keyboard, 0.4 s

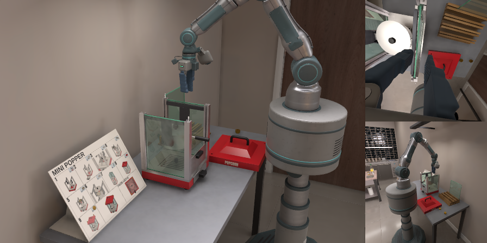R 30 564 1737, 1 100 1, 54 -1 84, 30. Base. Camera 959, 0 39 92, 100 0 0

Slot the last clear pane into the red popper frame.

> a19 r10 w97 e28
